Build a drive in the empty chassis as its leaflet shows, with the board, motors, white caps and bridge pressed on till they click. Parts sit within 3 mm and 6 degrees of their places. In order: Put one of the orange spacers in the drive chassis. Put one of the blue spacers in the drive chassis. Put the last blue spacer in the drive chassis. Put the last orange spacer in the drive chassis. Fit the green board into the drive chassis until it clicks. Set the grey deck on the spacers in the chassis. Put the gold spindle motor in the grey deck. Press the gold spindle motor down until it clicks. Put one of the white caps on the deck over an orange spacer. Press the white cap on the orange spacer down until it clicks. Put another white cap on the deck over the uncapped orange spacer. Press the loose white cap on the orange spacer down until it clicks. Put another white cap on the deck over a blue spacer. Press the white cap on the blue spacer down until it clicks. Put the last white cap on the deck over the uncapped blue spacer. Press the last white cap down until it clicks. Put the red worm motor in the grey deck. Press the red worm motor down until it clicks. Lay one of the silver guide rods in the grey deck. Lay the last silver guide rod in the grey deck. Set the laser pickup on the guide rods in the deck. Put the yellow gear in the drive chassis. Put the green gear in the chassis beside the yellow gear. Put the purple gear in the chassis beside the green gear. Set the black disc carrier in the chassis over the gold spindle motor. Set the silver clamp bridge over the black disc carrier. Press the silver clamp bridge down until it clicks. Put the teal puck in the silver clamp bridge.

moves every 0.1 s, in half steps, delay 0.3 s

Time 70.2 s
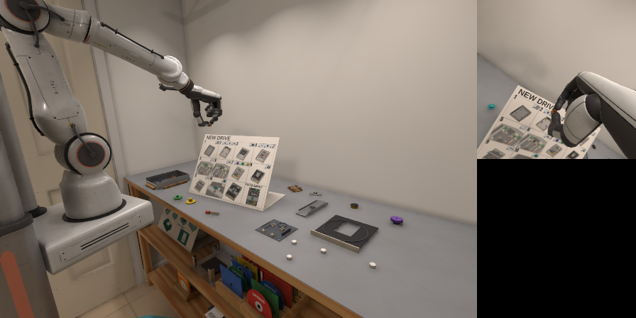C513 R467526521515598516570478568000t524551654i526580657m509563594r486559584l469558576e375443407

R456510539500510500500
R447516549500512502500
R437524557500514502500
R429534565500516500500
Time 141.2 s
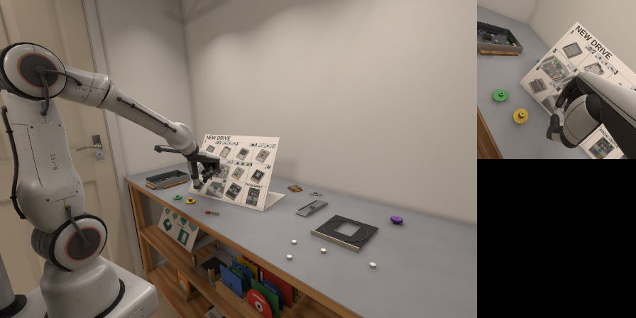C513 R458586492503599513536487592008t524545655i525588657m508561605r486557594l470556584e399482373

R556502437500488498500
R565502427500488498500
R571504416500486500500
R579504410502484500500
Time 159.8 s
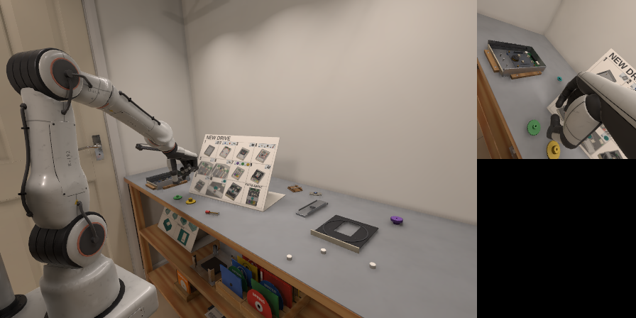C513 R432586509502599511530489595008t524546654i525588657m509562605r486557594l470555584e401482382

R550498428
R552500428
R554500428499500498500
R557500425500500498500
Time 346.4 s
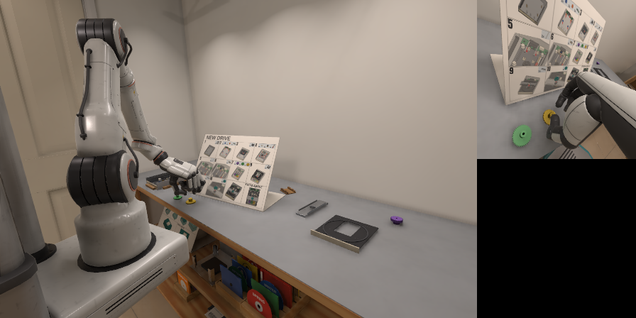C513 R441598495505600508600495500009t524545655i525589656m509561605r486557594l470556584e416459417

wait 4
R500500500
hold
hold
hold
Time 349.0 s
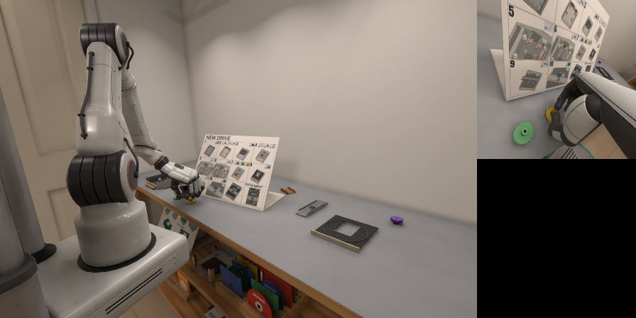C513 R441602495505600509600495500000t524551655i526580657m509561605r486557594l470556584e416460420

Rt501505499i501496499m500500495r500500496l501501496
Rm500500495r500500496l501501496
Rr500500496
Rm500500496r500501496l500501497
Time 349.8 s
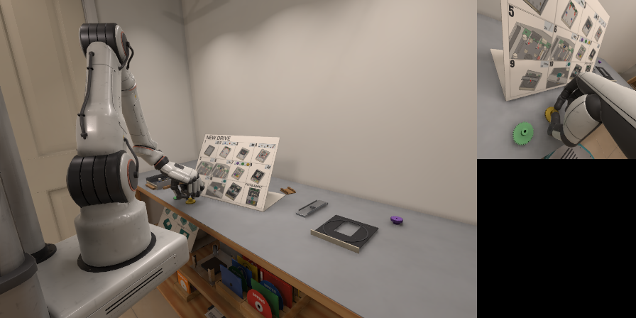C513 R441602495505600509600495500000t525551655i526580657m509562596r486557586l470557577e416460420

R475444529500498500500i500496497r499502498
R453444553500494500500
R438452572498492500500
R427462583500492500500
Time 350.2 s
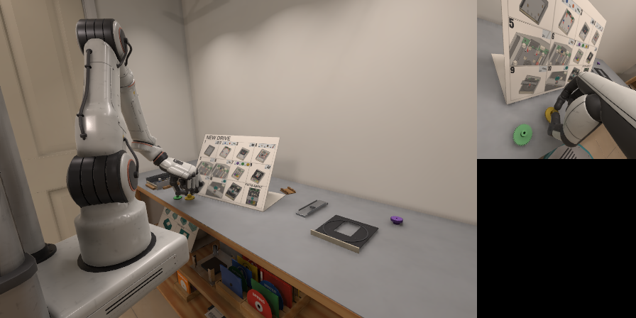C513 R441598495505599509600495500000t524551655i526580657m509562592r486558583l469558574e416458417

R424472585500492500500
R424480585502492500500
R424486587501490502500
R424492587501490502500
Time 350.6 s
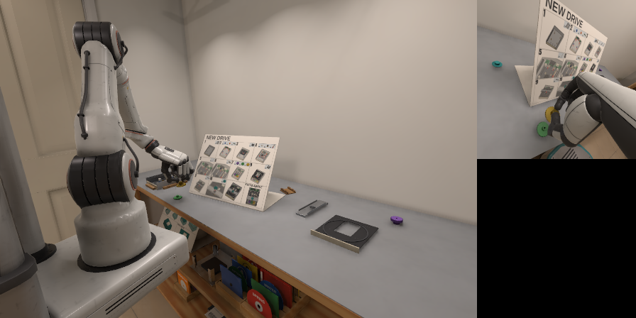C513 R427586510505600508600495505000t524551655i526580657m509563592r485560581l469559574e412460420

R422496586502490500500
R422502586502490500500
R424506585503492503500
R435512575503492503500
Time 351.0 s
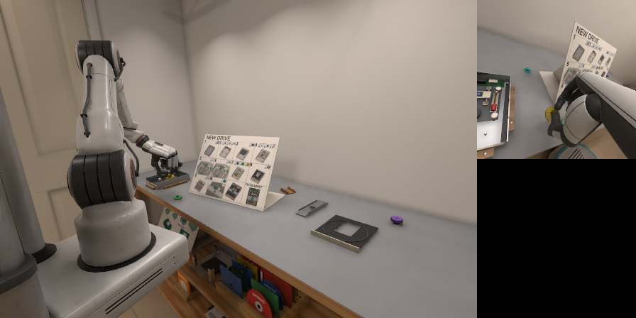C513 R410583529504600508599495512000t524551655i526580657m509563592r485560581l469559574e405469431

R451516558504492501500
R468518540
R480518524
R492512508
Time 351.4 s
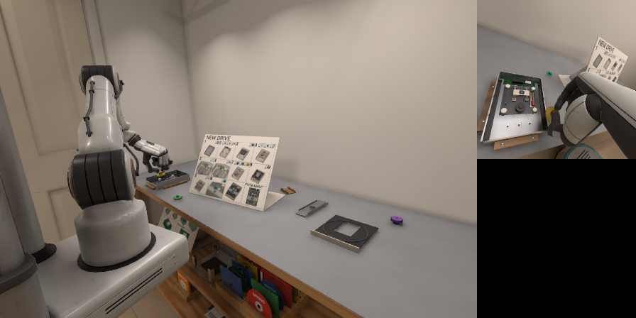C513 R395584545504600508598495517000t524551655i526580657m509563592r485560581l469559574e396483443

hold
hold
R502498499
R502500499
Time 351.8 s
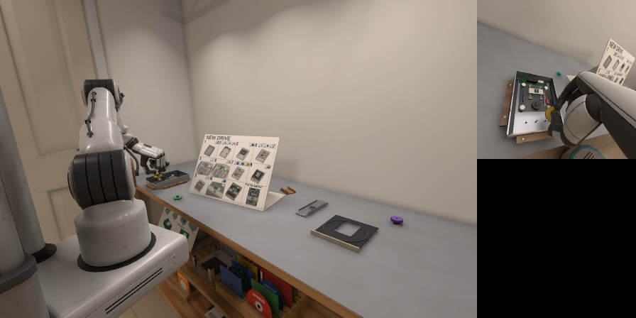C513 R388588553504600509598495519000t524551655i526580657m509563592r485560581l469559574e393490447

R502508499500498500500
R501516496
R501526496
R501530496
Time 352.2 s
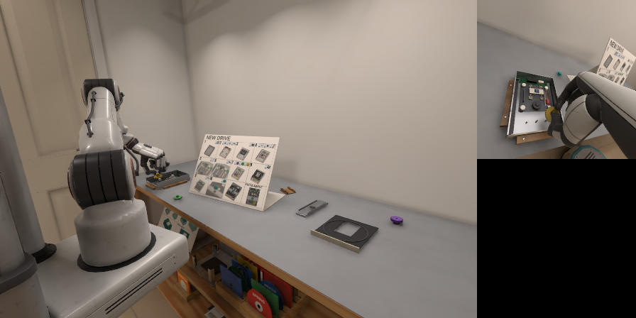C513 R388588553503599510598495519000t524551655i526580657m509563592r485560581l469559574e393490447

R503524497
R503512497
R501504496
hold
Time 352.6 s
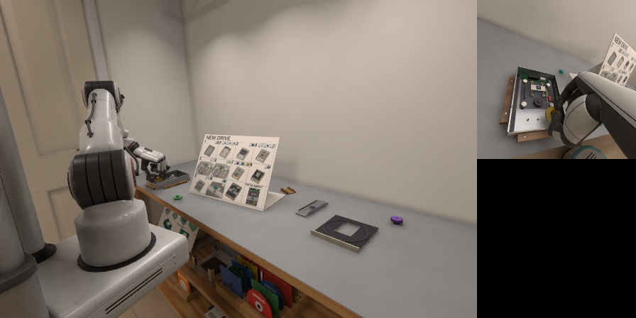C513 R389594553503600509598495520000t524551655i526580657m509563592r485560581l469559574e393492448

R500498498
hold
R500498498500500502500
R502500499500500508500
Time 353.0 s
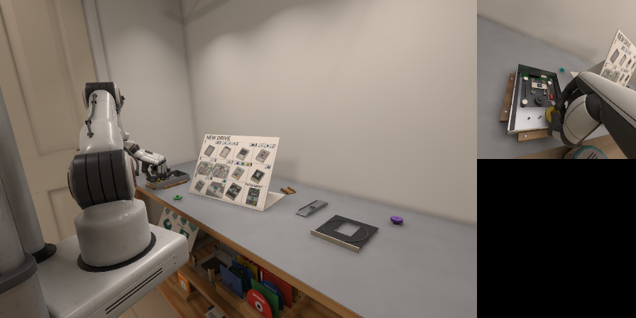C513 R389596553503599509598495520000t524551655i526580657m509563592r485560581l469559574e393492448

R504502499501500513500
R503504497502500511500
R499504498501500504500
R500508498
R500510498
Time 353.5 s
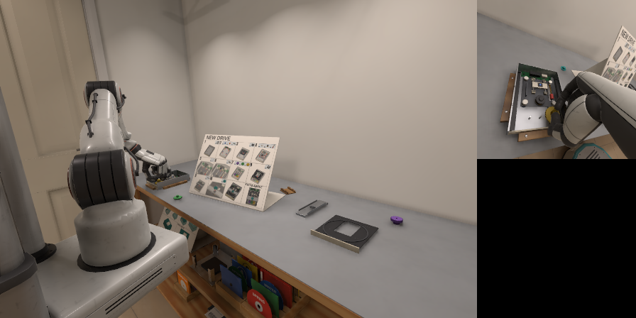C513 R389597553500600509598498520000t524551655i526580657m509563592r485560581l469559574e394491448

R501508496
R501506496
R500508498
R500508498
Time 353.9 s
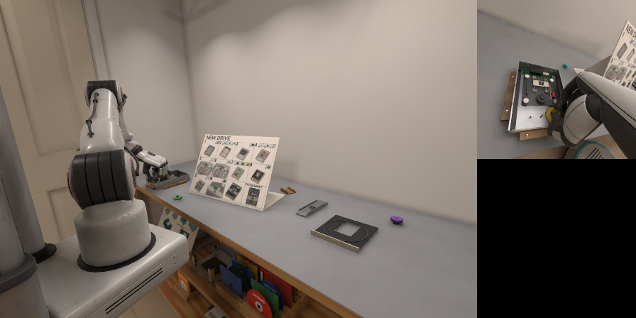C513 R389599553497599510598501520000t524551655i526580657m509563592r485560581l469559574e395491448

hold
hold
hold
Rt500502499i500498500
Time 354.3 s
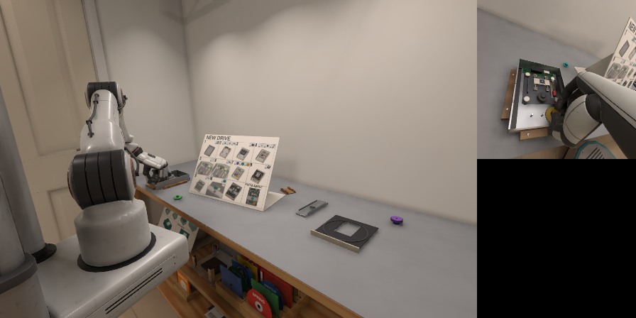C513 R389601553497599510598501520000t524551655i526580657m509563592r485560581l469559574e394492449

Rt499500500i500499500
Rt500499500i500501500
Rt500498500i500502499
Rt501497500i500503500
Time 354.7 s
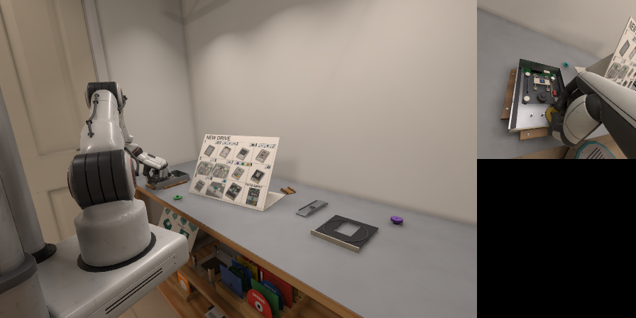C513 R389601553497599510598501520000t524551655i526580657m509563592r485560581l469559574e394492449

Rt500499500i499504500m500500503r500499503l501498503
Rm500500509l501497505
Rm500499510r500498508l501497505
Rl501499507
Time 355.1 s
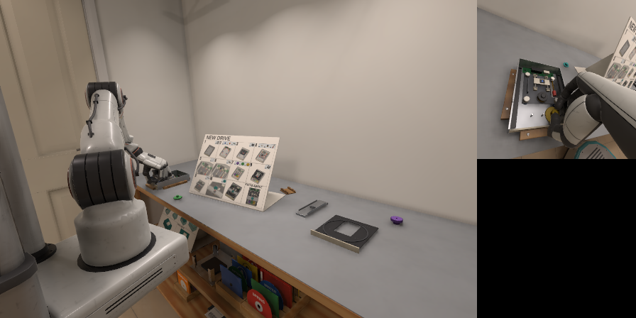C513 R389601553497599510598501520003t524548655i526582657m509563592r485560582l469559574e394492449

Rm499499504r500499506
Rm499500503l500500503
Rr500500503l500500502
Rm500501502
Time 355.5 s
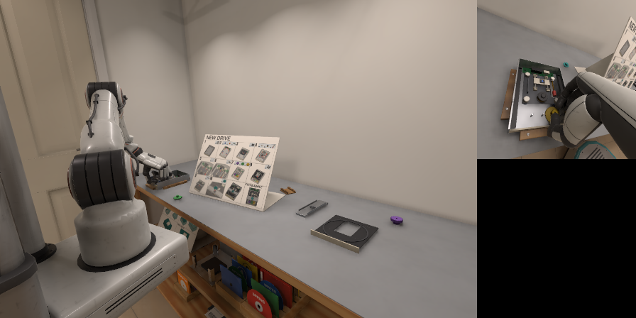C513 R389601553497599510598501520004t524548655i525585657m509561602r486557590l470555582e394492449

hold
R500494498
R500490498t500498500i500502500
R500486498
R504474491
R512456482500502500500
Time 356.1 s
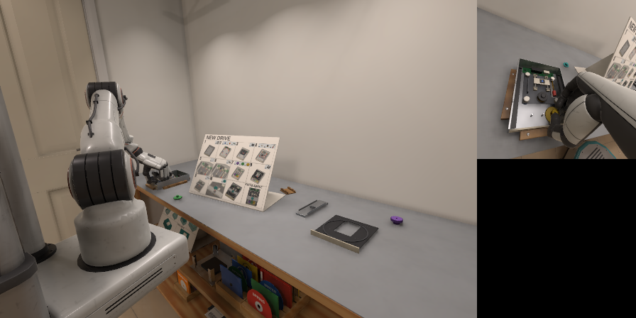C513 R389601553497599510598501520004t524548655i525585657m509562605r486557594l469555585e394492449

R527446463500504498500
R546448437499506498500
R561460416499508498500
R569474409499508496500
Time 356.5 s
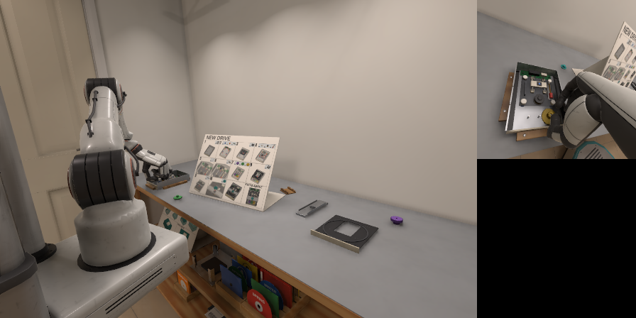C513 R390596552497599510598501520007t524547655i525587657m509562605r486557594l469555585e395488446

R569490407499508496500
R570498405497508495500
R570510405497510495500
R567520407497510495500
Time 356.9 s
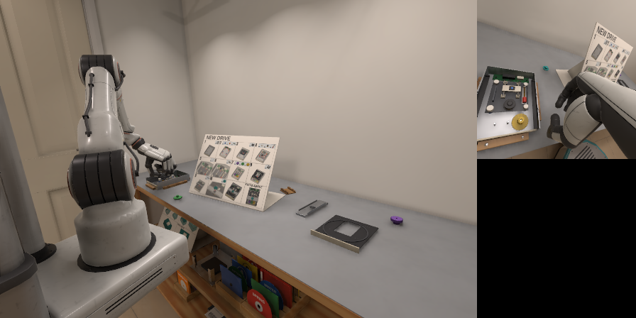C513 R402587536499599510599500515007t524547655i525587657m509562605r486557594l469555585e402473435

R559532417497508495500
R548540437497506495500
R531542458
R515534479499502498500
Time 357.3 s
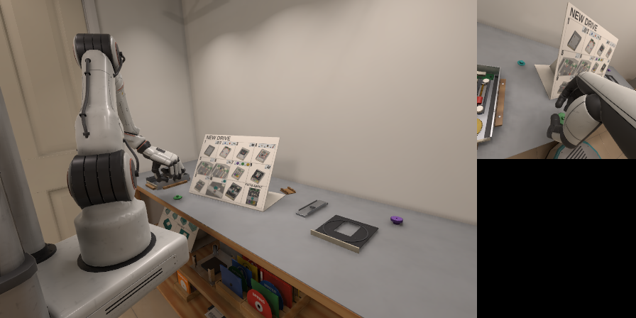C513 R415589519501599510600498509007t524547655i525587657m509562605r486557594l469555585e408464424

R507522489
R503510497
hold
R500498498
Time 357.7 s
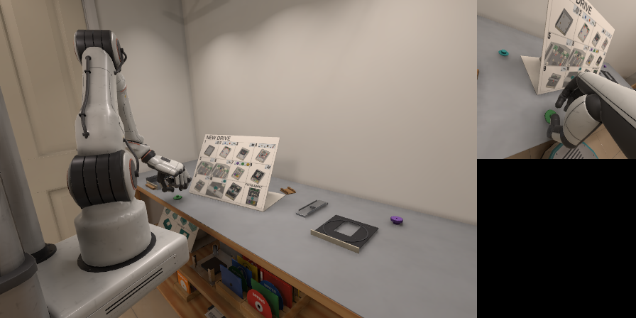C513 R424598507504600509600495506007t524547655i525587657m509562605r486557594l469555585e409463424

hold
R500502498
R501510496
R501514496
R501512496
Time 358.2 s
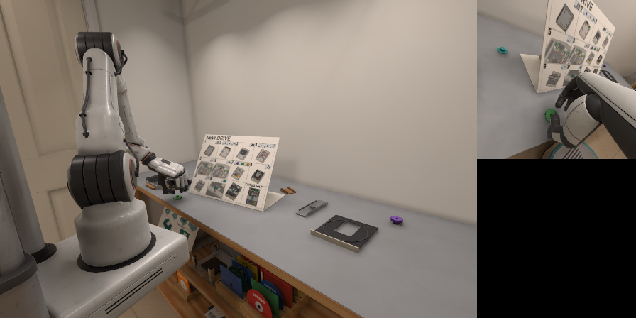C513 R424599506505600509600495506007t524547655i525587657m509562605r486557594l469555585e409464425

R500506498
hold
hold
Rt500504500i500497500
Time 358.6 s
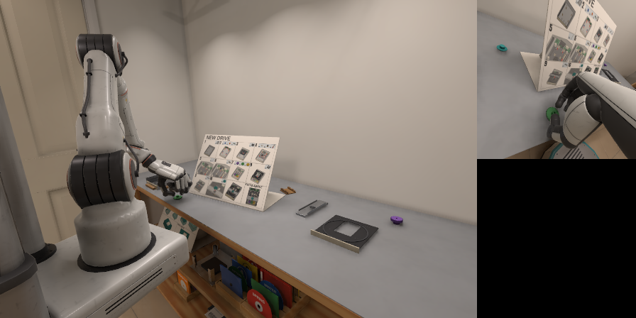C513 R425602506505600509600495506007t524547655i525587657m509562605r486557594l469555585e409465426

Rt500506500i500495500
Ri500495500
Rt500504500i500494500
Ri501494500
Rt500503499i501494499
